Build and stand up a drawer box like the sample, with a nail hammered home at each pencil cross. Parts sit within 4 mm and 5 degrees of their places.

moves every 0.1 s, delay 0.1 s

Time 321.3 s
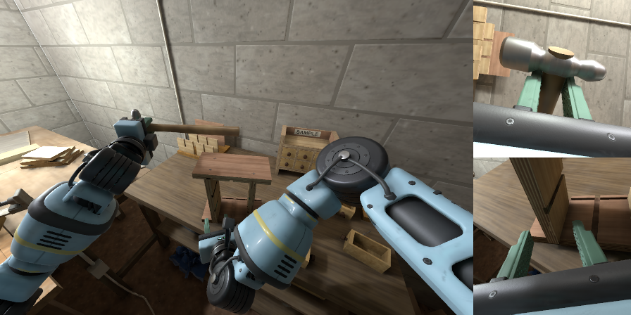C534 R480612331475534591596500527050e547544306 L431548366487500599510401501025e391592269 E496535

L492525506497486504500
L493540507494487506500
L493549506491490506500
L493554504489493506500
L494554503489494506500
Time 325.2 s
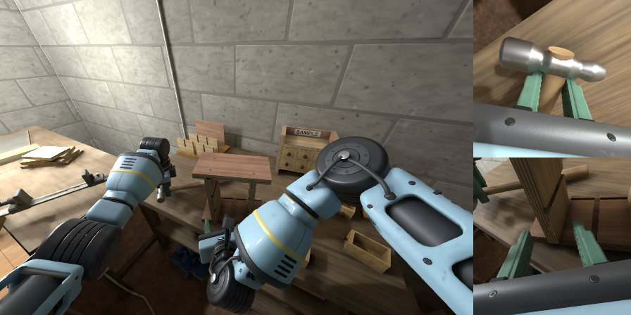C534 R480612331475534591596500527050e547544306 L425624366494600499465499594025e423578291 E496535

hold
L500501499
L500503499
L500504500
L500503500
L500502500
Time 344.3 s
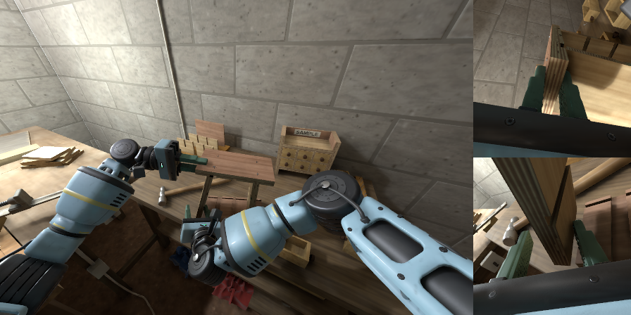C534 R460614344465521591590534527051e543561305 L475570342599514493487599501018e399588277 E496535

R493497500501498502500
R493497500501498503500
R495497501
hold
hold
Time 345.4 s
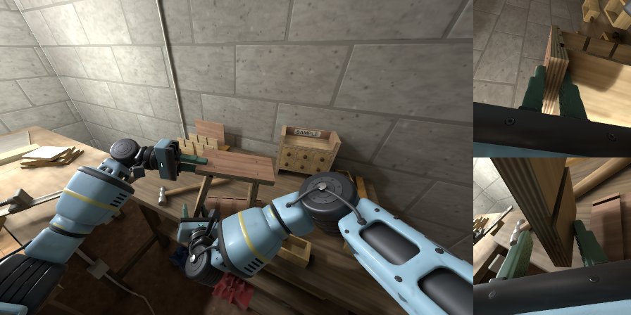C534 R458613344463518591588540528052e542562304 L475570342599514493486599501018e399588277 E496535

hold
R496498500
hold
R497498500
R500499500500499498500
R504501500500499496500
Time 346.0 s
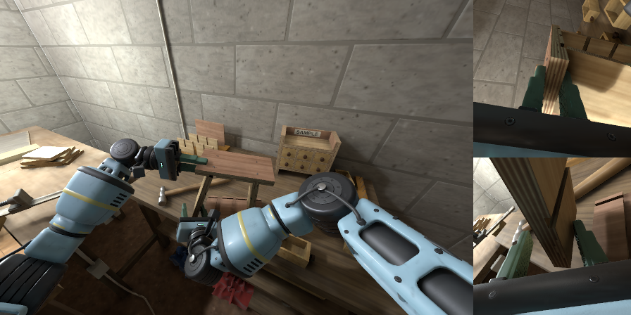C534 R458613344463518591588539527051e542562304 L475570342599513493487599501018e399588277 E496535

R507502500500499494500
R509503500500499493500
R509503500500499493500
R510503499500499493500
R511503499500499492500 L500500500
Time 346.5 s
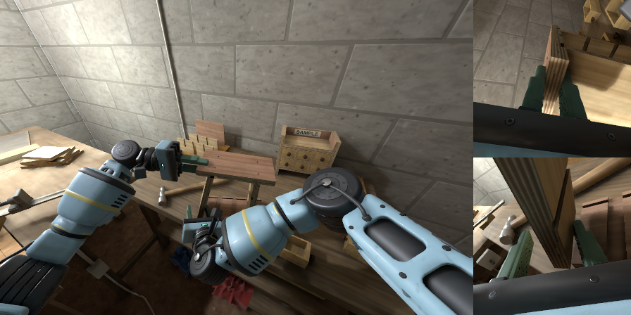C534 R462615344465523591592529528050e544559305 L476571342599512493488599501018e399589277 E496535

R511503499500500493500
R506502500500500496500
hold
hold
R501497500500501503540
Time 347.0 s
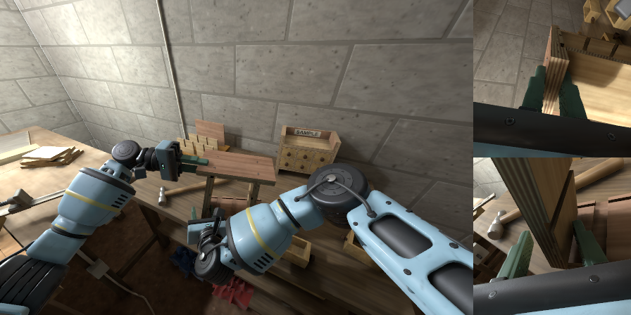C534 R465615344466525591593523528053e546557306 L476571342599512493488599501018e399589277 E496535

R501493499500503506540
R502490498500504509540
R503487498501506512535
R504485499501507515500e502505499
R503484498500507516500
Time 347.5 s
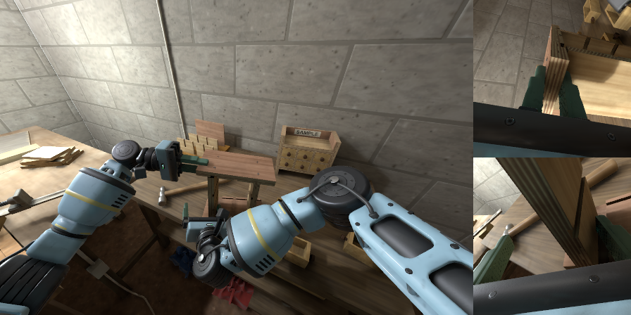C534 R467610343470519594589540520109e547560306 L476571342599512493488599501018e399589277 E496535

R503486497500507516500
R504488497501508517500
R504489498501508517500
R504489498501508516500
R504490497501508516500
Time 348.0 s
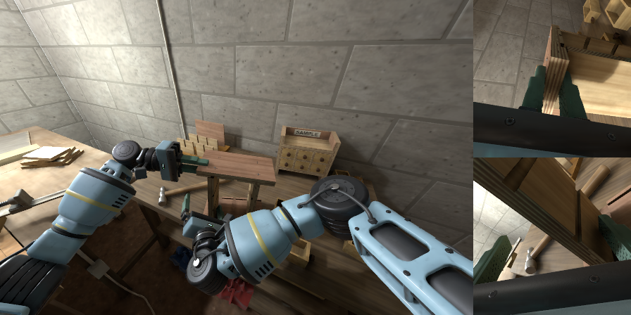C534 R469603342480511597575566508110e548566305 L476571342599513493487599501018e399589277 E496535

R504490497500508517500e497509498
R504490497500507517500
R504490497501507516500
R504491497501508516500
R504490497501508517500
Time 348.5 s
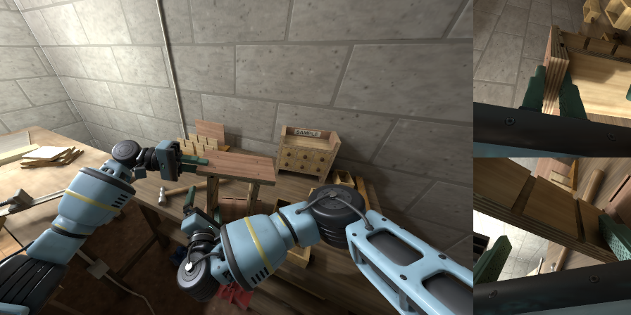C534 R472598340492505600552586500110e547571303 L476571342599513493487599501018e399589277 E496535

R504491497500507516500
R503491497500507515500
R503493497501506513500
R502494498501505511500
R502496499500504508500e497501499
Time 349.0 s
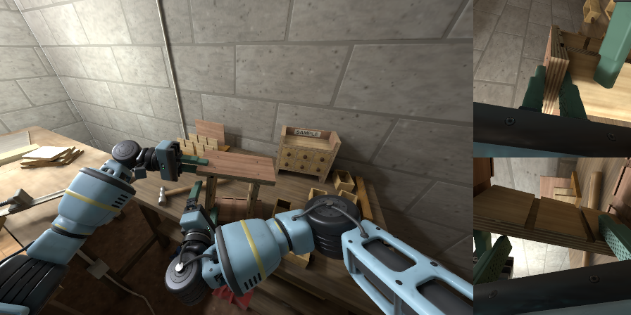C534 R473594339503504600527596495110e546576301 L476571342599512493488599501018e399589277 E496535

R502497499500503506500
hold
hold
hold
R499500500500500502500
R499499500501500504500
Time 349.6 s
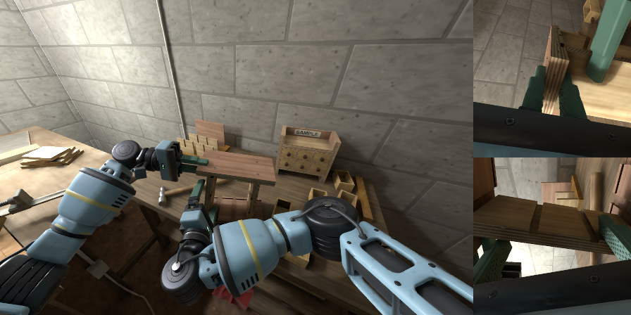C534 R474593339505504600522598495110e545576301 L476571342599512493488599501018e399589277 E496535

R499500500501500505500 L499500500
R499500500500500505500
R499500500500500505500 L499500500
R499500500500500505500
R499500500501500505500 L499500500
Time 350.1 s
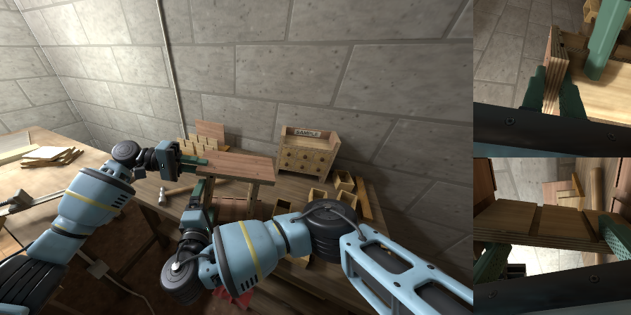C534 R474593339505504600513599495110e545577300 L475571342599512493488599501018e399589277 E496535

R499500500501500505500
R500501500500500504500
hold
R501501499
L498499500
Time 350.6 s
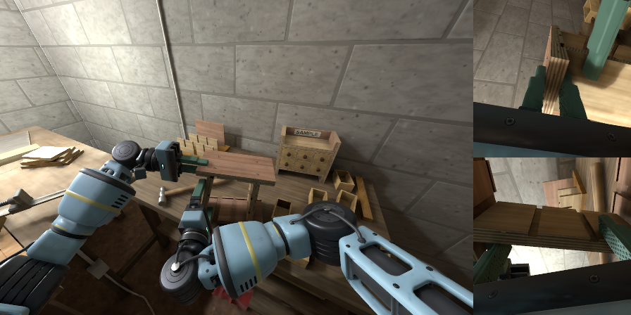C534 R473593339504504600509600496110e545578300 L475571342599512493488599501018e399589277 E496535

hold
R501501499500500503500 L497499500
R502501499500500504500
R503501499500501505500 L496499501
R503501500500501506500 L495499501
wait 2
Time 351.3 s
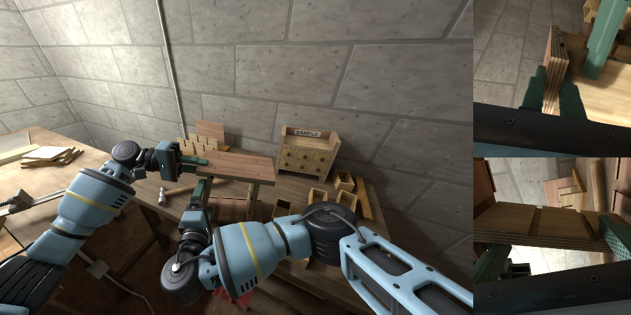C534 R473593339503503600506600497110e545579300 L476571342599512493488599500018e399589277 E496535

R505501499499501505500 L494499501
R505501499499501506500
R505501500500502507500 L493499501
R505502500500502508500 L492499502
hold
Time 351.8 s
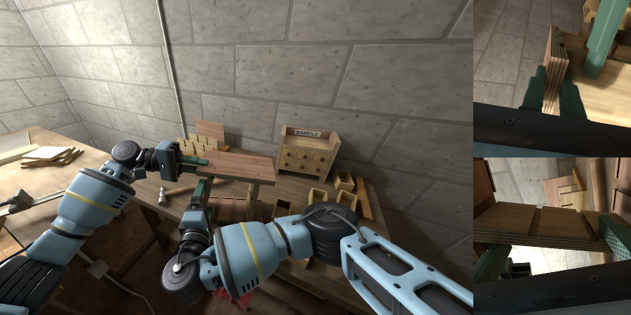C534 R473593339503503600506600497110e545579300 L476571342599512493488599500018e399589277 E496535

L492499502
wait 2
R506501500499502508500
R505501500499502510500 L491499502
R505501500500503511500 L490499502
R505502501500503511500
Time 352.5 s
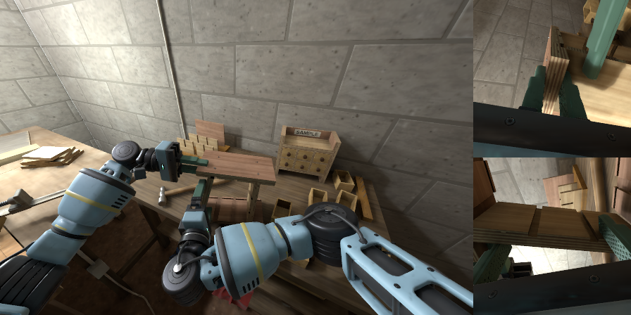C534 R472593338502502600503600497110e545579300 L475571342599512492488599500018e399589277 E496535

R506502501499503512500 L489499503
R507502500499503512500 L489499503
hold
hold
R507502501498503511500
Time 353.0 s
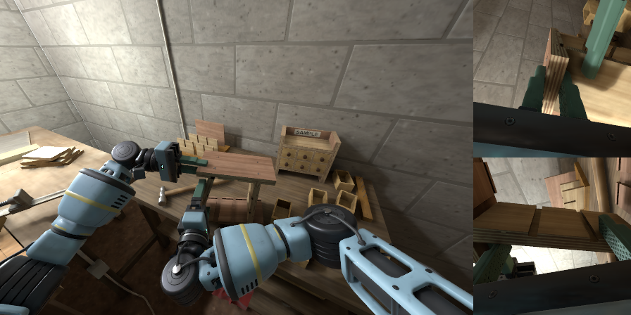C534 R472592338502501600500600499110e545580300 L475571342599512492488599500018e399589277 E496535

R506502501498503513500 L489499504
R506502501498503513500
R507503501499503514500 L489500504
R507503501499503514500
R507503501499503514500
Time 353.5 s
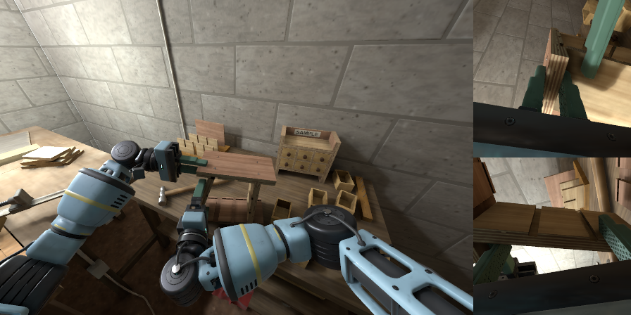C534 R471592338501502600496600498110e545581299 L475571342599512491488599500018e399589277 E496535

hold
R507503502
L490500504
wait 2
R507503502499503513500
R507502501499503514500
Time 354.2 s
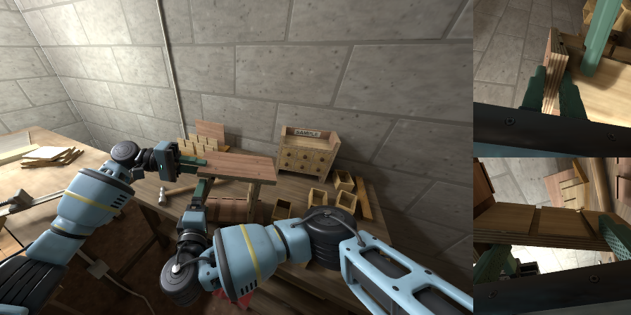C534 R471592338501502600494600498110e545581299 L475571342599512492488599500018e399589277 E496535

R506503502499503514500e502505498
R506503502500503514500
R506503502500503514500 L490500503
L490500503500499500500
R507503502499504513500
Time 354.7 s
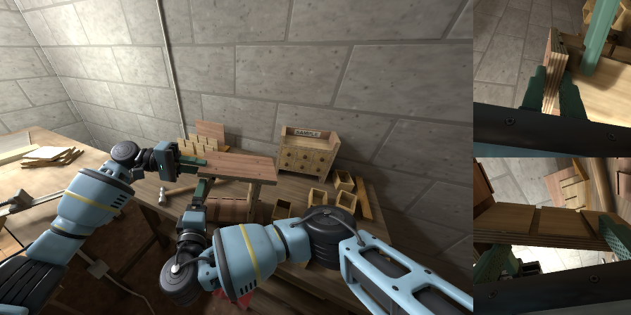C534 R471592338501502600490599498110e545581299 L474571342599512492488599501018e399590277 E496535

hold
hold
hold
R506503502499503511500 L492500503
R504502502499503510500 L493500503
R502502502 L495499503
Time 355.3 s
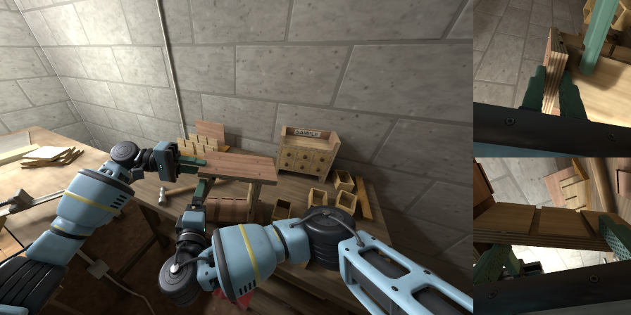C534 R470592338501502600489599498110e544581299 L474571342599511492489599500018e399589277 E496535

R500501502499503509500 L496499502
R499502501 L498500502
R498502501499502507500 L499500501
hold
hold
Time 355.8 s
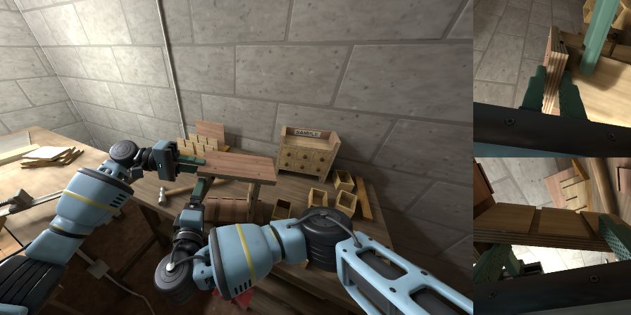C534 R469592339503502600488599498110e543581299 L474571342599512492488599501018e399589277 E496535

hold
R499502501500501507500
R498501501500501508500
R498501500499501509500
R498501500499501509500 L501501500
R498501500500501509500 L501501500500500500500
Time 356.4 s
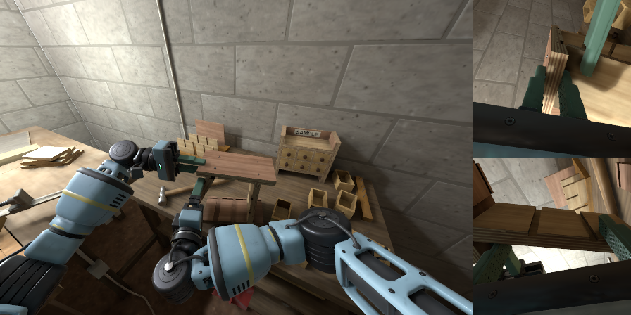C534 R468591339503502600484599498110e542582298 L474571342599512492488599501018e399589277 E496535

R498501501500501509500
hold
hold
hold
R499502500499500507500
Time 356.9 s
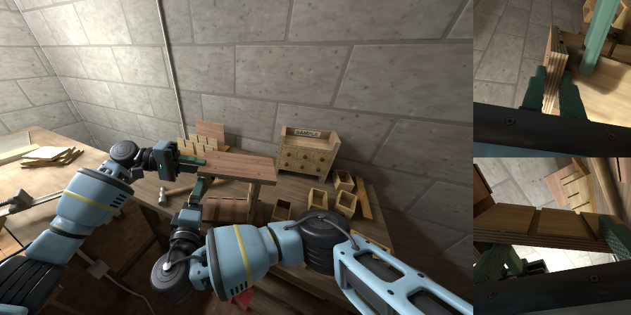C534 R468591339503502600480598499110e542582298 L474571342599512492488599501018e399589277 E496535

R498501500499500508500
R498501501499501508500
R498501501499501509500
R498501501500501509500
R498501501500501509500
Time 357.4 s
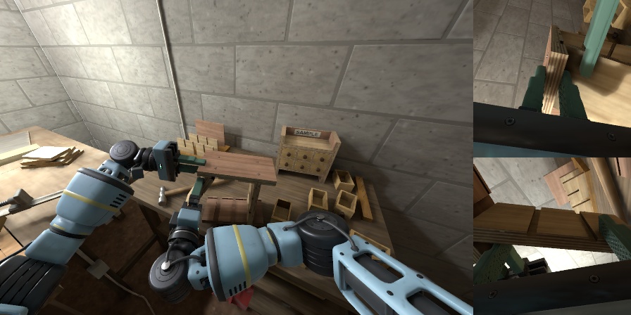C534 R467591339503502600475597499110e541583297 L474571342599512492488599501018e399589277 E496535

hold
hold
hold
R503502500499501501500 L500500500
R504503500498501497500
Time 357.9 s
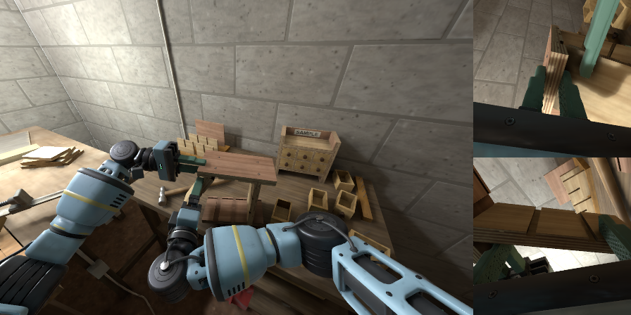C534 R467591339503502600476597499110e541583297 L474571342599512492488599501018e399589277 E496535

R504503500498501494500 L500500500500500501500
R504502500498501493500
R504501500499500493500e502494503 L500500500
R504501500499500493500e501493503
R502500500500500495500 L501500500
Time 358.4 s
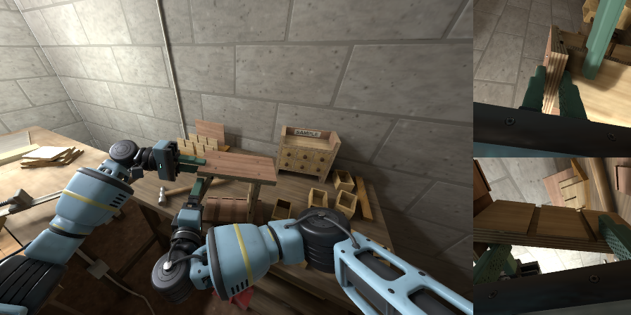C534 R469592339504504600493600497110e542580299 L474571342599513492487599501018e399589277 E496535

R500500499500500499500
hold
hold
R501500500500500498500
R504501500500500495500
